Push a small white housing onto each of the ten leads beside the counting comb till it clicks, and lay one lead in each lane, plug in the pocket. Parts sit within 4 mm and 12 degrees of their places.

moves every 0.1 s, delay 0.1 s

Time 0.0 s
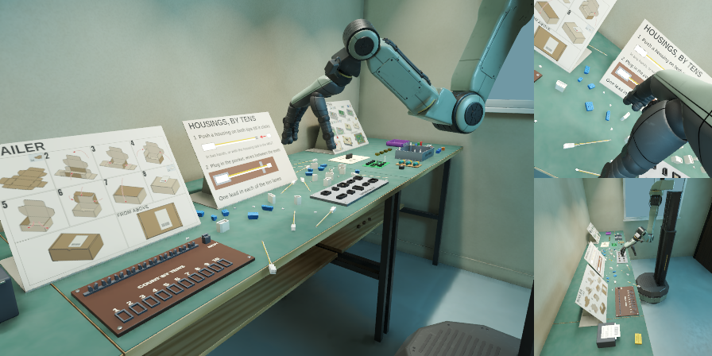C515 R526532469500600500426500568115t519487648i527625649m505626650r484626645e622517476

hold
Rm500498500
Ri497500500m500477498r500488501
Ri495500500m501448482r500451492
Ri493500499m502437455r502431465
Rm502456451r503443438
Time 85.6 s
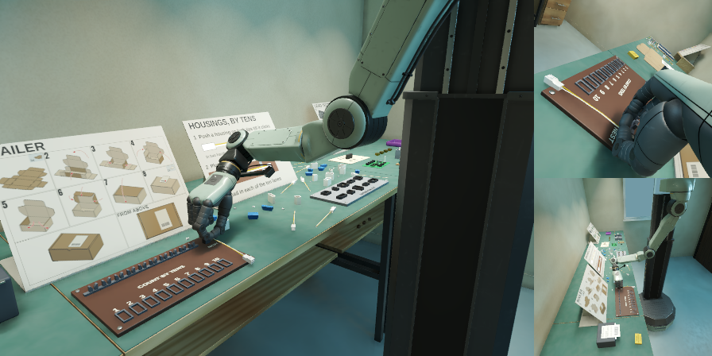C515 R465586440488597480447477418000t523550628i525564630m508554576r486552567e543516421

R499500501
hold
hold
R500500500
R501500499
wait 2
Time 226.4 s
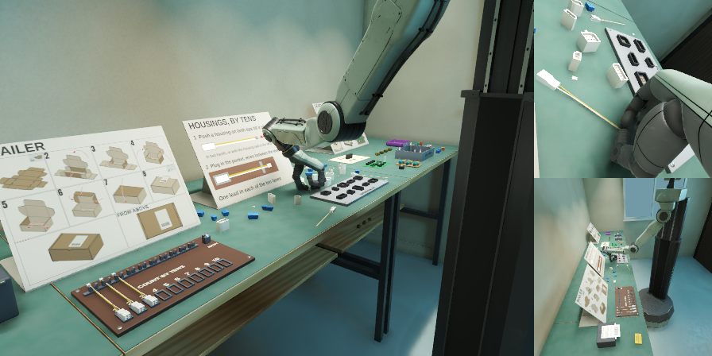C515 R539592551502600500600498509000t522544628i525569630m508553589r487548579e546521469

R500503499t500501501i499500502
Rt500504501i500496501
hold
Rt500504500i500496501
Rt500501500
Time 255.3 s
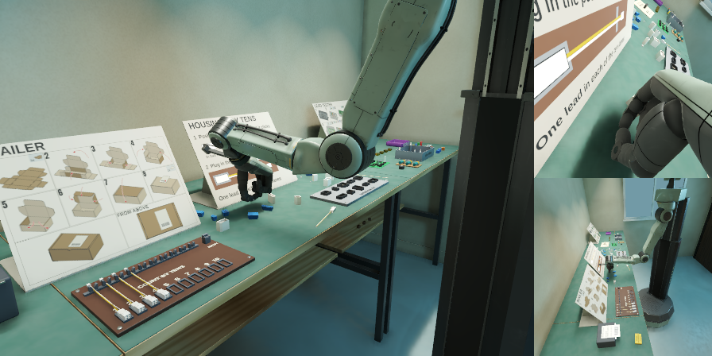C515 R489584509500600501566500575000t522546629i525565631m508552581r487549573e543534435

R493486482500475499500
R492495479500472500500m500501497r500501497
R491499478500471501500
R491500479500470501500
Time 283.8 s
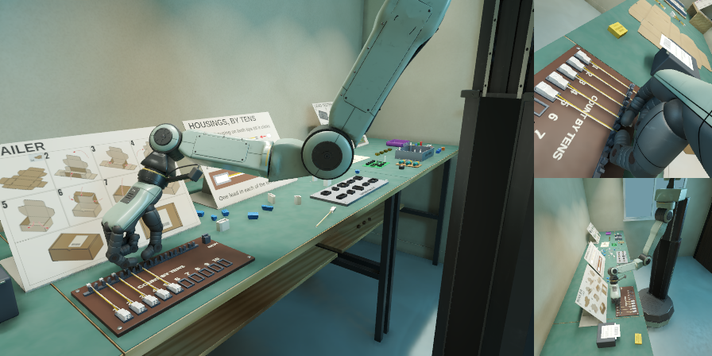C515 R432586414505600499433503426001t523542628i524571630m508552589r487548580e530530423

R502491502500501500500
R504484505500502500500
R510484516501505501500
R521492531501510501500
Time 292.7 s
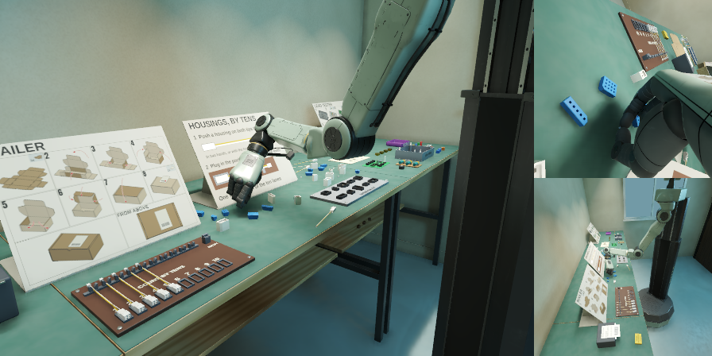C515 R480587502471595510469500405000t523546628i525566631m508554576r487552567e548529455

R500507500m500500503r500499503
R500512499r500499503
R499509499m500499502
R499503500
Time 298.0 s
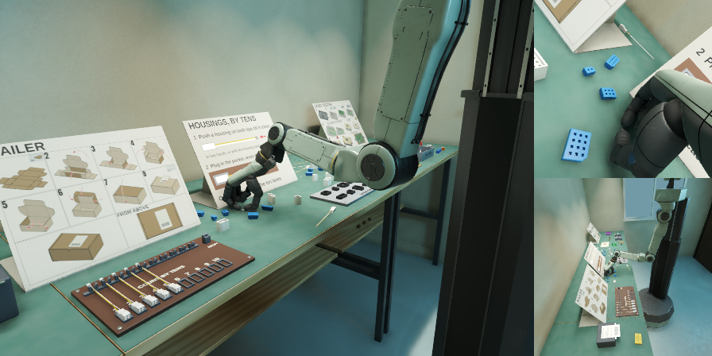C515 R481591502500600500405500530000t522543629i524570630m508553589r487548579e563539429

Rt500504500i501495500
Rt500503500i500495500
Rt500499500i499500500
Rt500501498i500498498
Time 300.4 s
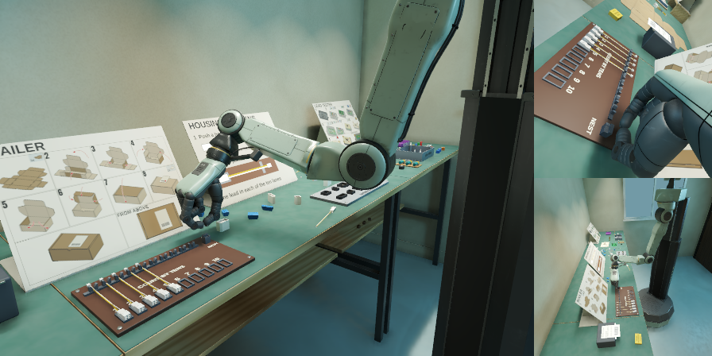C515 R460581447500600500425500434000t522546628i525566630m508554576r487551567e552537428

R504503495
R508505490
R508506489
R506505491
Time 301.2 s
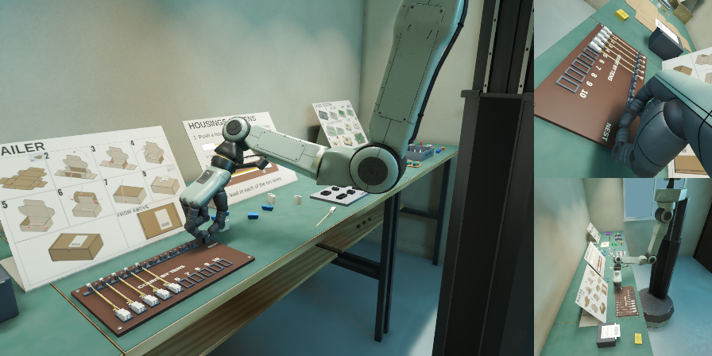C515 R463585442500600500425500434000t522546628i525566630m508554576r487551567e557539424

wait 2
R500500500
hold
Rt501504498i501496498r500501500
Rt500501499i500499499r500501500
Rt500499500i500501500r500499500
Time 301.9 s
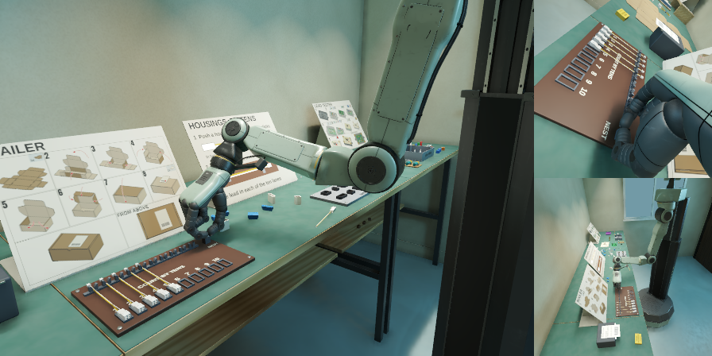C515 R463585443500600500426500433000t522546628i525566630m508554576r487551567e556539425

Rr500499500
Rt500499500i500502500
Rt500496500i499505500m500499505r500499505
Rm500498509r500499506
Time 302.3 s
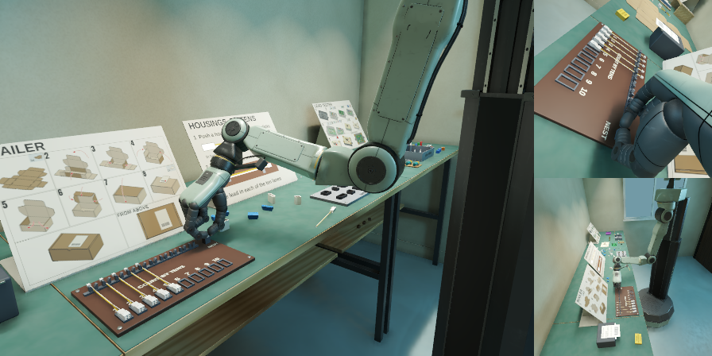C515 R463585443500600500426500433000t522545628i525567630m508554576r487551567e556539425

Rm500498509r500499506
Rm499500507r500499507
Rm499500503r500499506
Rm500500503
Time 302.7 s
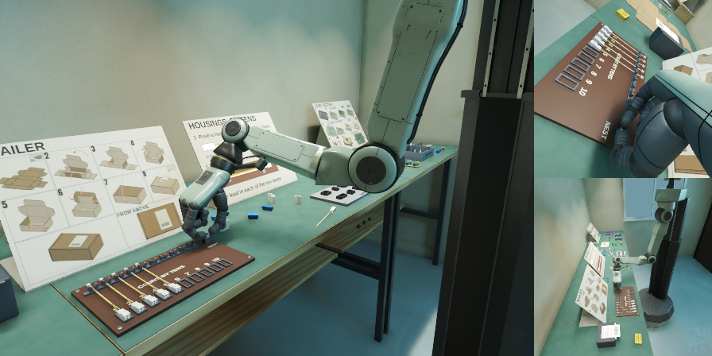C515 R463585443500600500426500433001t522541628i524571630m508552586r487549575e556539425

R500497500m500500502r500500502
R500493501
R498485505500503500500
R496477512500506501500
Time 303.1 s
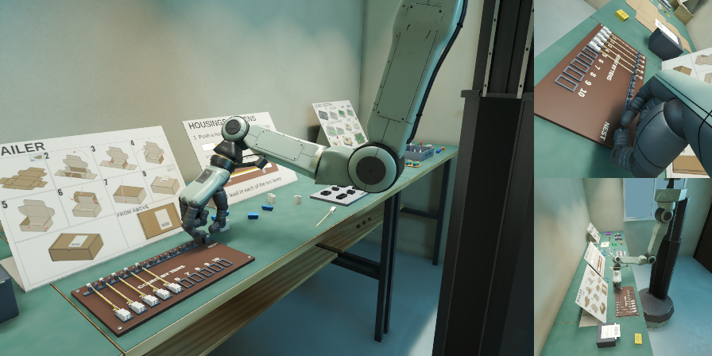C515 R463584443500600500426500433001t522541628i524571630m508552589r487548579e556539425

R493471523500512502500
R490468532499517502500
R487467538499519502500
R486466540500520502500
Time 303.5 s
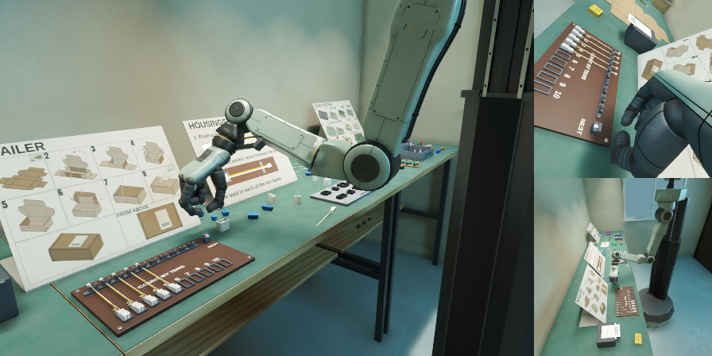C515 R460572452497600500415498447001t522541628i524571630m508552589r487548580e554538428

R486465540501521502500
R486465539501521503500
R486465539502521503500
R486465539502521502500
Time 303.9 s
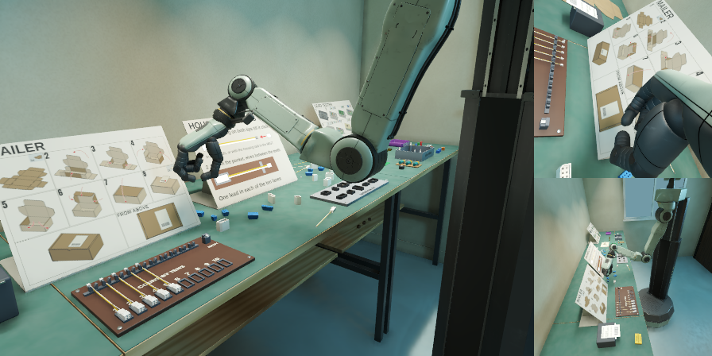C515 R454556471494600501403494476001t522541628i524571630m508552589r487548580e548535434

R485465539502521502500
R485465539502521503500
R484465538503521502500
R482467538503521501500
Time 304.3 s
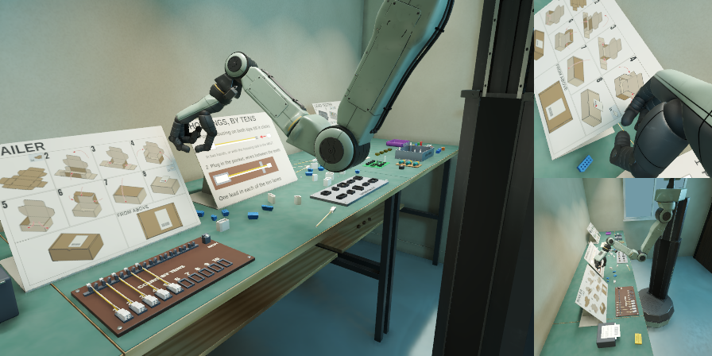C515 R448540489491599505401491509001t522541628i524571630m508552589r487548580e540531442

R476474539502521500500
R469483539500520499500
R464493535499516498500
R462502531498513497500
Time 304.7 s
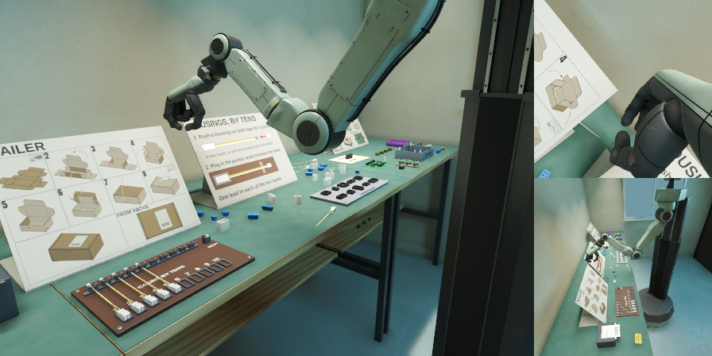C515 R438529507494599508409491540001t522541628i524571630m508552589r487548580e528522451

R464506527498511497500
R468508523498510497500
R470509521497509498500
R473511519497508499500
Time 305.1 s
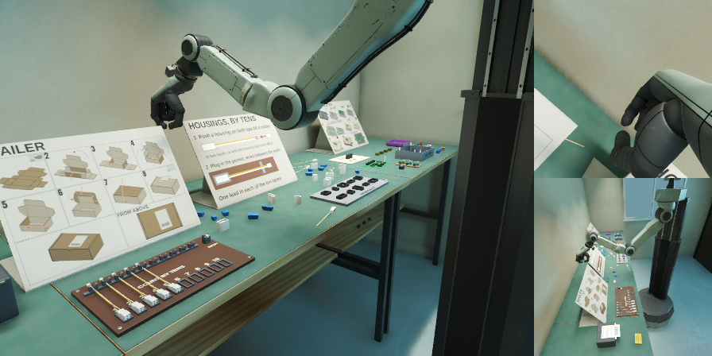C515 R424530520501600504417499556001t522541628i524571630m508552589r487549580e514509458

R477514517498508499500
R478517515498508499500
R480516512499507499500
R483514510499506500500
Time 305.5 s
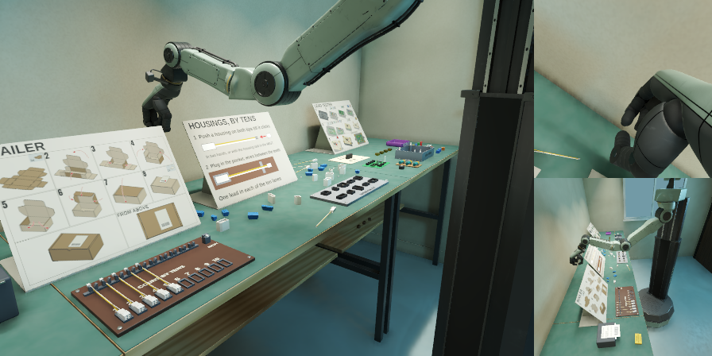C515 R413536528504600498425504566001t522541628i524571630m508552589r487549580e505495464

R489511506499504501500
hold
R500502499501500500500
hold
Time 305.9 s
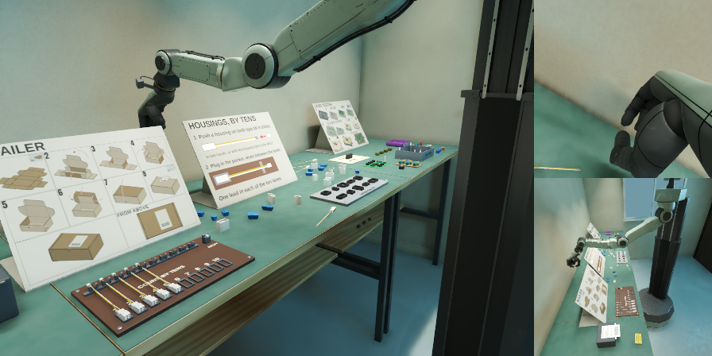C515 R409540532504600496430506571001t522541628i524571630m508552589r487549580e501488466

hold
R500504499e501505500
R500510500e500511500
R500518500e500518500
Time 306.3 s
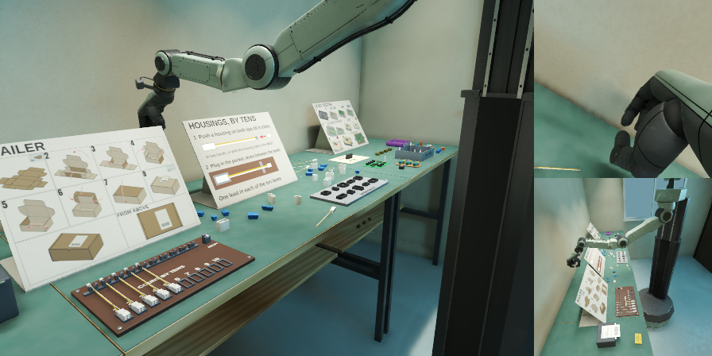C515 R409541532504600496430505571001t522541628i524571630m508552589r487549580e501489466

R500522500e500522500
R500522500e501522500
R500519500e500520500
R500511500e500513500
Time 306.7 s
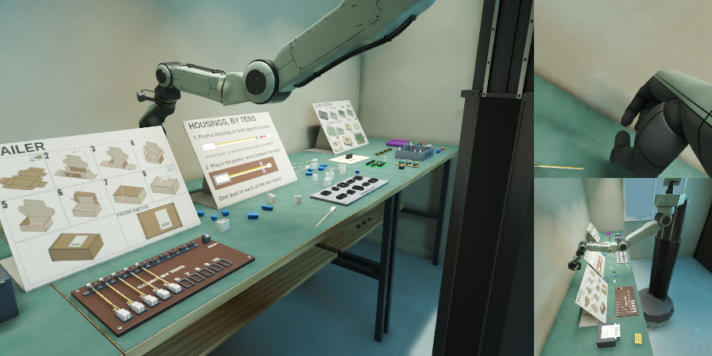C515 R409550532504600496430505571001t522541628i524571630m508552589r487549580e501497466

hold
hold
hold
hold
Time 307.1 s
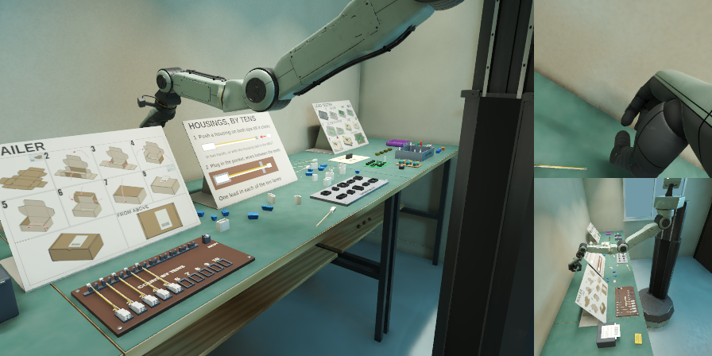C515 R409553532504600497430505571001t522541628i524571630m508552589r487549580e501501466

R499512502500504501500
R499524504500508501500
R499529503501509501500
R500529503502507501500
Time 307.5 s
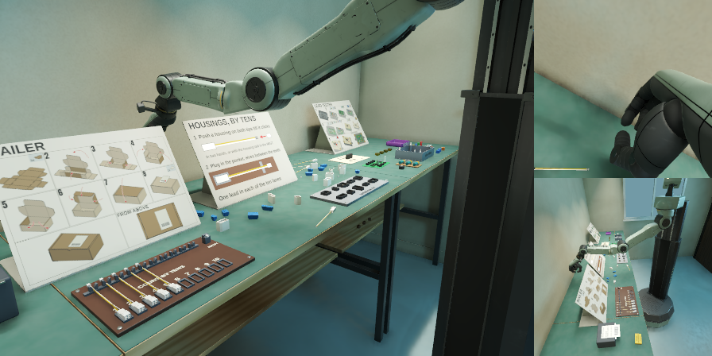C515 R408556532503600496433505574001t522541628i524571630m508552589r487549580e501500466

R504530500
R507529496501500500500
R510529494501498499500
R511527494500496499500
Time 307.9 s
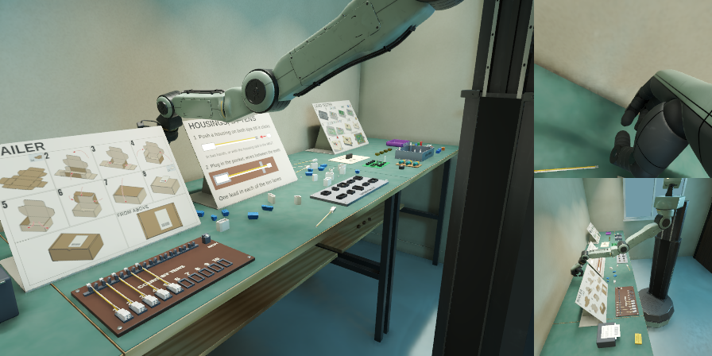C515 R410571532502600497438504579001t522541628i524571630m508552589r487549580e501502464

R510524494500496499500
R508519495500497499500
R505511497
hold
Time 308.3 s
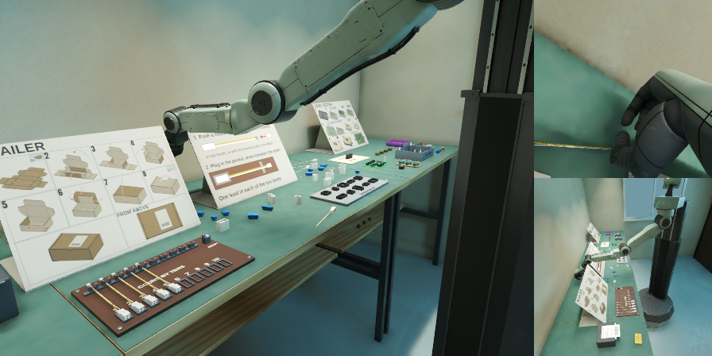C515 R414582530505600498434505575001t522541628i524571630m508552589r487549580e504508463

hold
hold
R502506497500500501500
R504513493
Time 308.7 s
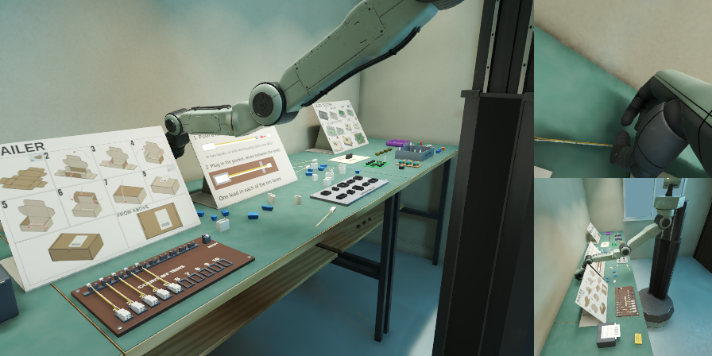C515 R414583530504600498434504575001t522541628i524571630m508552589r487549580e505509463

R506516492500500502500
R505515494
R503516496500499501500
R501514497
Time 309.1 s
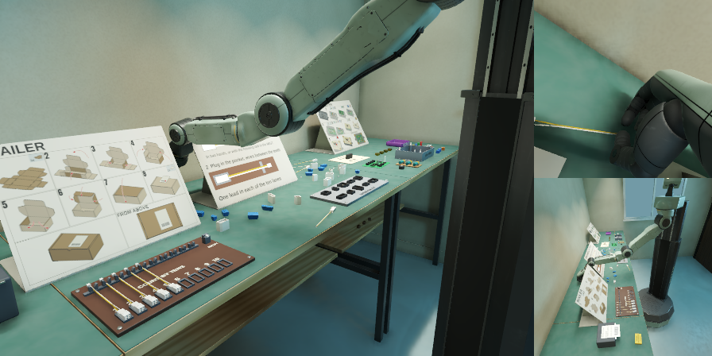C515 R416590527502600498434503575001t522541628i524571630m508552589r487549580e508514460

R501509499
hold
Ri500501501
hold
Rt500501500i500500501
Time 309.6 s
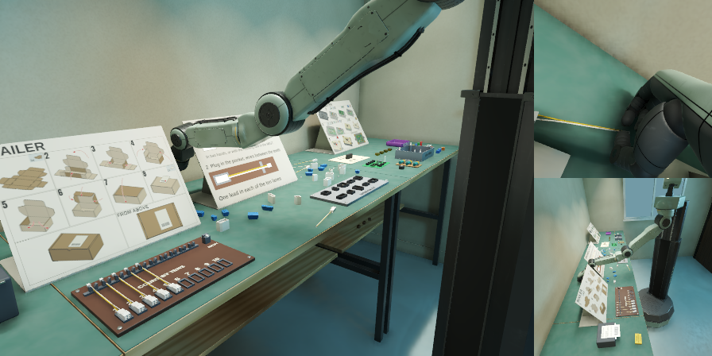C515 R416592526501600498433502574001t522541628i524571629m508552589r487549580e508514460

Rt500505500i500497501
hold
Rt500504500i500496501
Rt500503500i500496501
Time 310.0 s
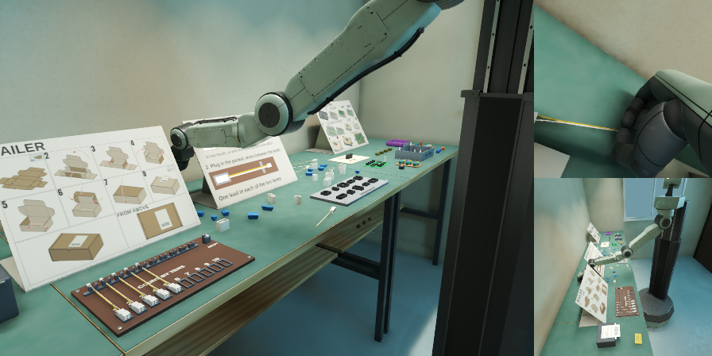C515 R416592526501600498433502575000t522545628i524569630m508552589r487549580e508514460

Rt500503501i500496501
Rt500503500i500496500
Rt500501499i500498499
Rt501506496i501494497m500500497r500500498
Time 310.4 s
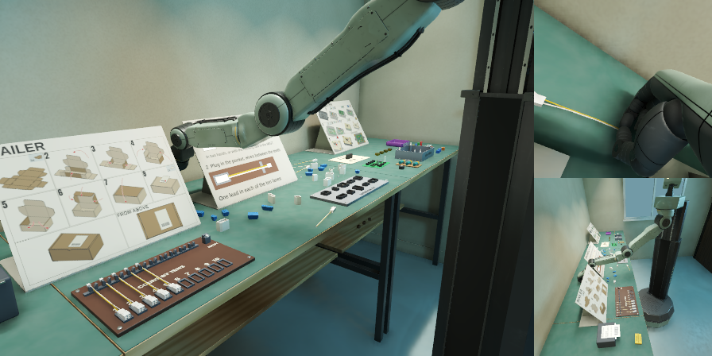C515 R416592526501600498433502575000t522548629i525565630m508552589r487549580e508514460

Rt502510494i502490495m500500496r500500496
Rt502510494m500500496
Rt501508496i501492497m500500496r500500496
Rm500500496r500500497
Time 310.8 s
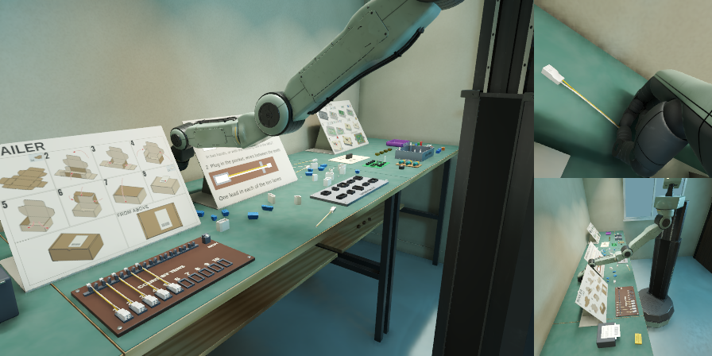C515 R416592526501600498433502575000t523549628i525564629m508552585r487549576e508514460

Rm500500496r500500497
Rm500500496r500501497
hold
Rt501509495m500501498r500501497
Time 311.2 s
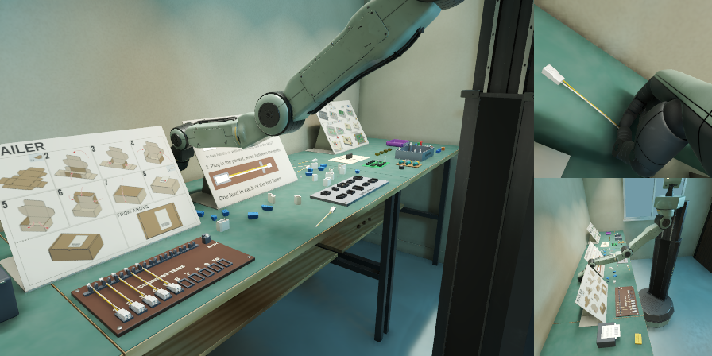C515 R416592526501600498433502574000t522549628i525564630m508552580r487549572e508514460

hold
hold
R499493503500502499500m500501499r500501499
R497482507500504499500
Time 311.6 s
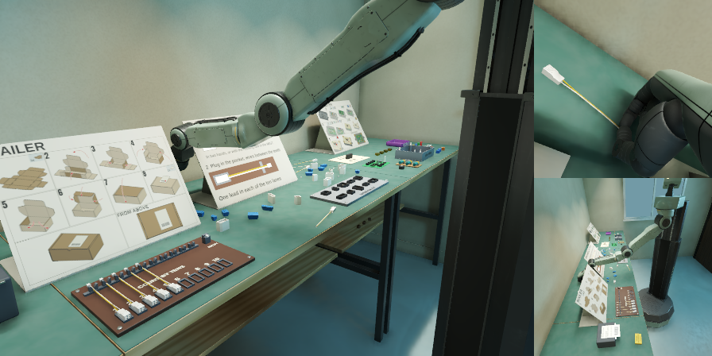C515 R417592526501600498434503575000t522549628i525564630m508553578r487550569e508514460

R494473510500504499500t501510495i502491495
R494472510499504498500
R491470507499503499500t501511494i502490494m500500499
R489471503r500501499
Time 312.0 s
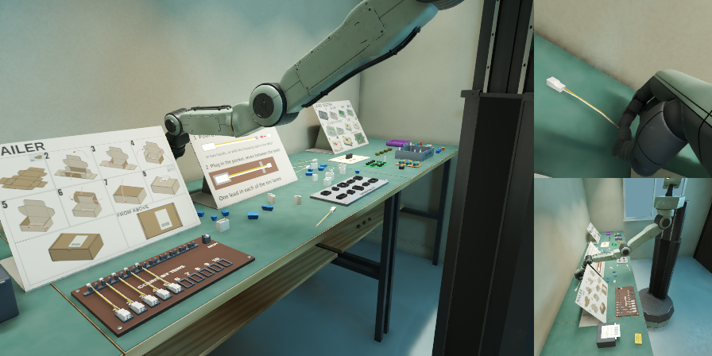C515 R414580531503600497439504579000t523549629i526564630m508554577r487551569e505509462

R488472500
R489471499500500501500
R492471499499498501500
R495470500500496500500
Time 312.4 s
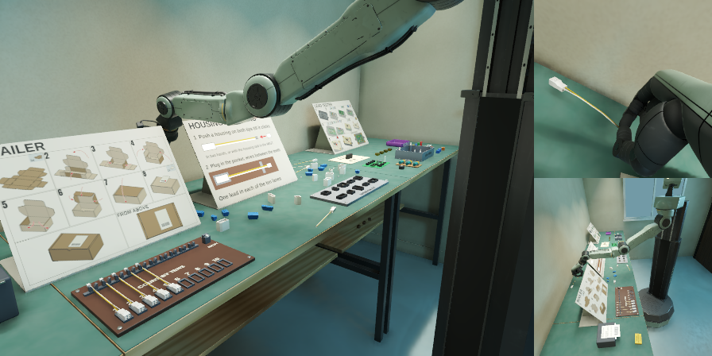C515 R409568531502600497439504579000t522549629i525564630m508554577r487552568e502504463

R498470501500495500500
R500470500500495500500
R501469501500494499500
R502469500500493499500
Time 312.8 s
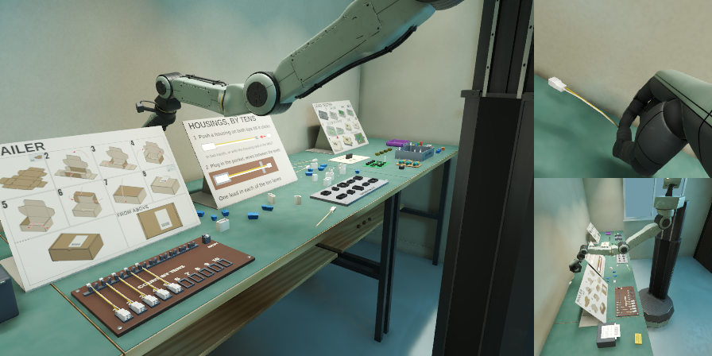C515 R408554531502600497433503574000t522549629i525564630m508554577r487552568e502503464

R505466494499492501500
R509464487498492502500
R512460483498490503500
R513455480497488503500
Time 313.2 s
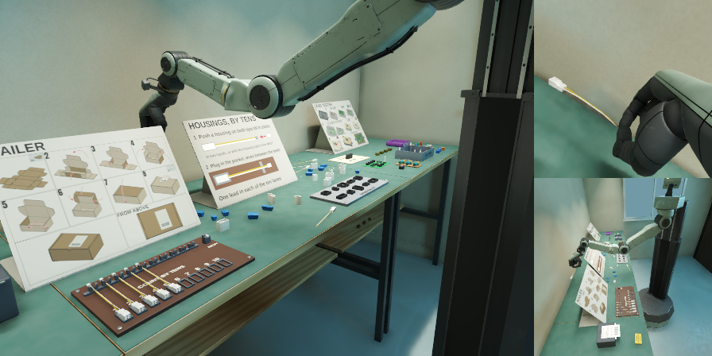C515 R411538527500600497424502565000t522549629i525564630m508554577r487552568e503505465

R514452478497487503500
R515452478497487503500
R519459475497485502500
R524472471498481501500
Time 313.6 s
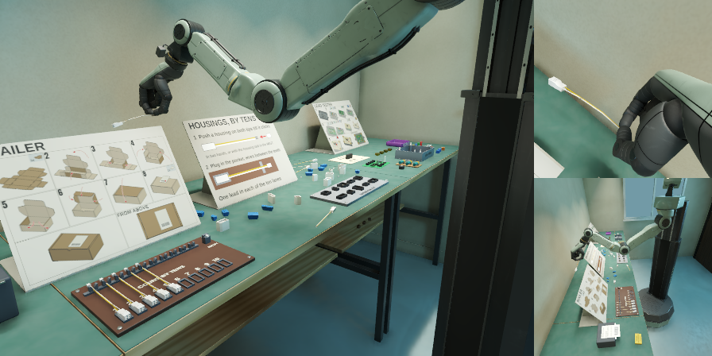C515 R417518517495600494413499549000t522550629i525564630m508554577r487552568e506507466

R527490468499478501500
R528508466500477501500
R527523466501478501500
R524533465501479501500
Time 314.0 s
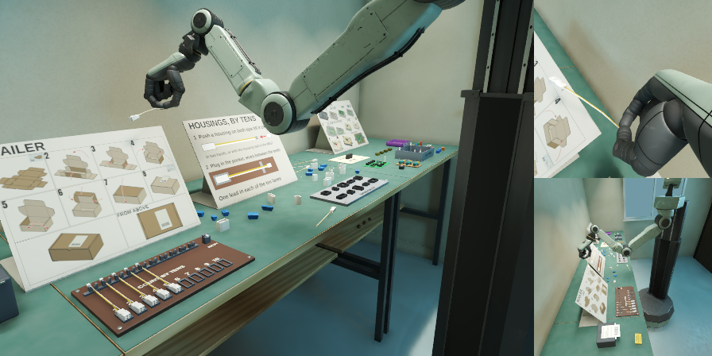C515 R429515503494600494402496518000t522550629i525564630m508554577r487552568e512514465

R522537464500480500500
R522539464500481500500
R521539464500481501500
R521540464499482501500
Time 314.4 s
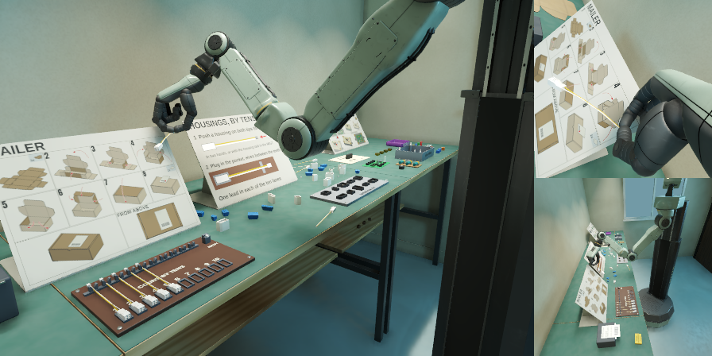C515 R438531487494600496401494488000t522550629i525564631m508554577r487552568e522528457

R521540464499482501500
R521540464500481501500
R521539464500481501500
R521539464499482501500
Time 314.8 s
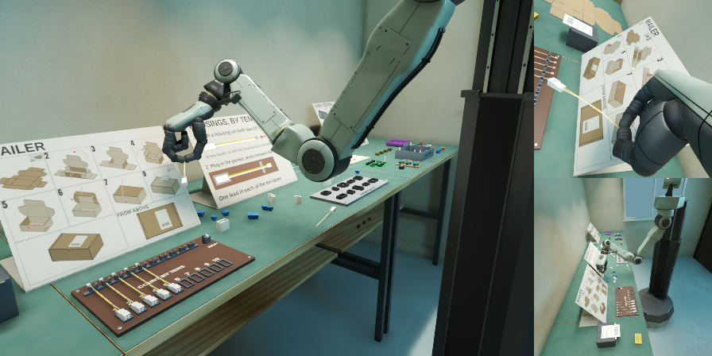C515 R447549471493600495409492460000t522550629i525564631m508554577r487552568e533539447

R521539465499482501500
R521539465500482501500
R520538467500482501500
R518535469500483501500
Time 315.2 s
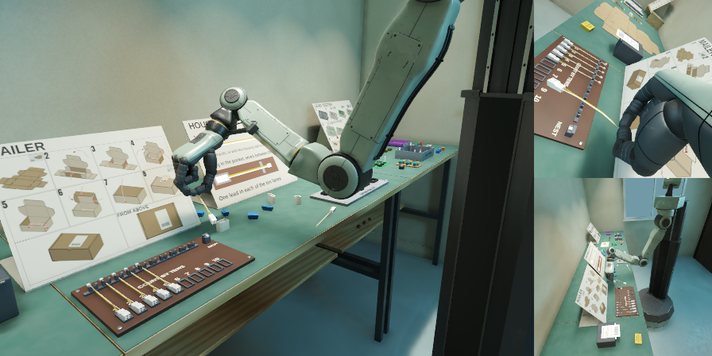C515 R456566455493600494423490437000t522550629i525564631m508554577r487552568e543546437

R515529475500486501500
R511521482499490501500
R507512489499494500500
R503505496
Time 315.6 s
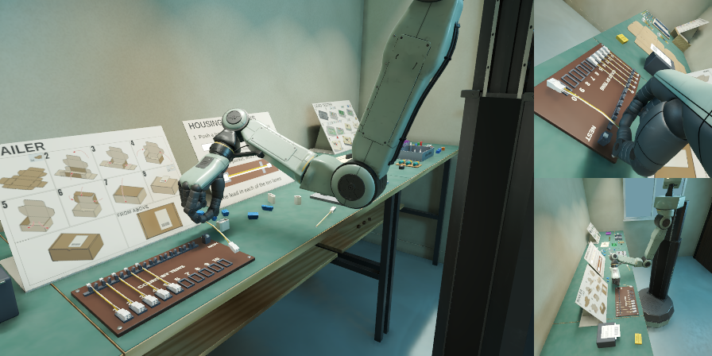C515 R461577444492599492437489423000t522550629i525564631m508554577r487552568e549549431

R500501499
hold
hold
R504505497499497500500
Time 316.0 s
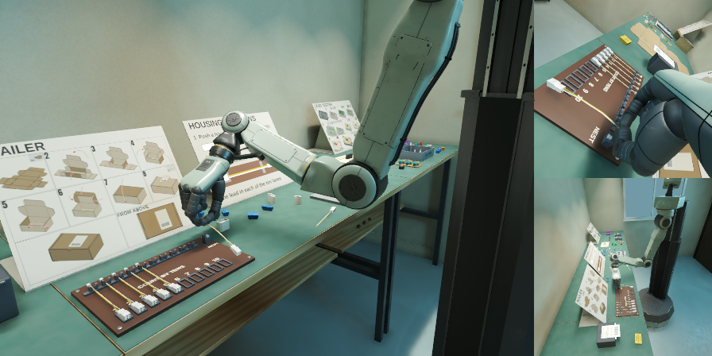C515 R461578444493599492438489423000t522550629i525564631m508554577r487552568e549549430

R508510493498493501500
R510513492497492501500
R510513492497492501500
R507512495498494500500
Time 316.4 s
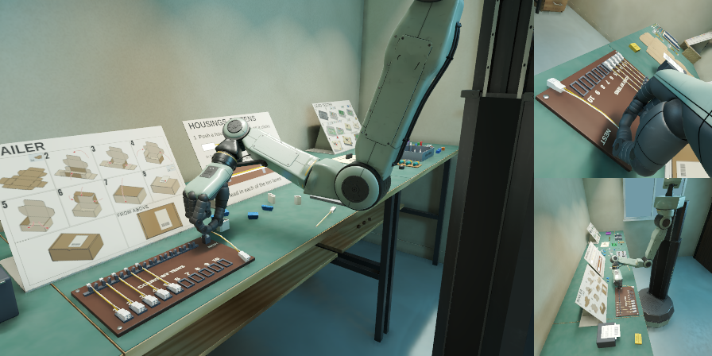C515 R465582441493599488446486417000t522550629i525564631m508554577r487552568e551550430

R502509498
R498505501500499500500
R497502502
R498500502i502489493m500500499
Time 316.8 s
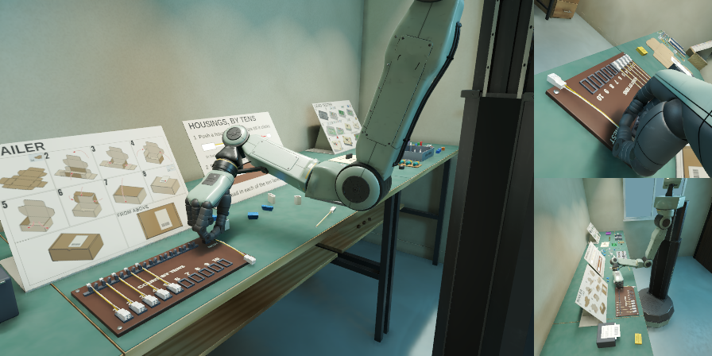C515 R465586440493599487449485415000t522550629i525564631m508554577r487552568e551550429

R499500501
R499500501
R499500501t501508496i497493496
Rt501505498i496496498m500500502r500499501
